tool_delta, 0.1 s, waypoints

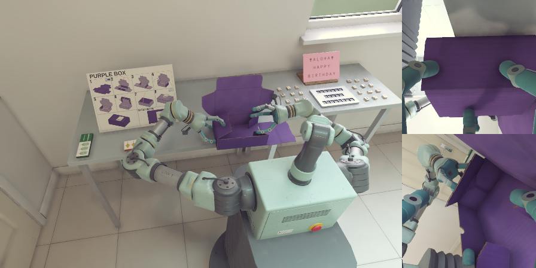R 249 814 887, -98 17 -11, 16 99 3, 111, tips 0 -63 147, 56 32 146, -55 32 147. L 55 849 846, 76 64 10, -42 36 84, 86, tips 0 51 146, 44 -25 147, -45 -26 147. Base. Camera 1724, -1 72 70, 100 2 0

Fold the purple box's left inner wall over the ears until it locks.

R501507501501499502507t500500500i502511498m501506499 L502500510472532506501t500500500i500500500m499500500 B500499500
